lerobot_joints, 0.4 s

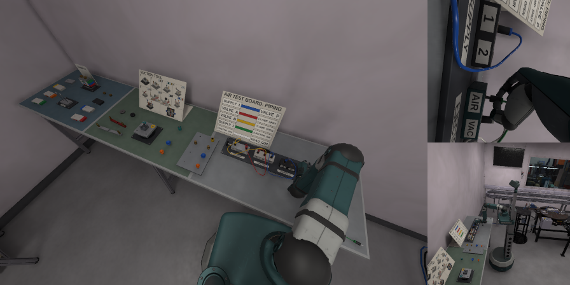R joints 21 82 102 -83 -58, 593 -231 925, 49 -74 -45, 87 39 31, 2, tips 16 33 107, 19 55 108, 6 45 62. Torso joints 858. Base. Head 18 55. Camera 7 194 1800, 55 18 -82, 31 -95 0
{"j1.pos": 21.3, "j2.pos": 81.8, "j3.pos": 101.6, "j4.pos": -83.3, "j5.pos": -58.4, "grip.pos": 2, "thumb_x.pos": 15.9, "thumb_y.pos": 33.4, "thumb_z.pos": 107.3, "index_x.pos": 18.6, "index_y.pos": 55.2, "index_z.pos": 108.2, "middle_x.pos": 6.4, "middle_y.pos": 45.4, "middle_z.pos": 62.3, "t1.pos": 858.4, "forward.pos": 0.0, "left.pos": 0.0, "turn_left.pos": 0.0, "pan.pos": 17.9, "tilt.pos": 54.9}

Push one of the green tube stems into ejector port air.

{"j1.pos": 21.1, "j2.pos": 84.5, "j3.pos": 98.8, "j4.pos": -83.1, "j5.pos": -58.1, "grip.pos": 0, "thumb_x.pos": 23.0, "thumb_y.pos": 53.3, "thumb_z.pos": 93.2, "index_x.pos": 23.9, "index_y.pos": 36.2, "index_z.pos": 94.0, "middle_x.pos": 6.4, "middle_y.pos": 45.4, "middle_z.pos": 62.4, "t1.pos": 858.0, "forward.pos": 0.0, "left.pos": 0.0, "turn_left.pos": 0.0, "pan.pos": 17.9, "tilt.pos": 54.9}
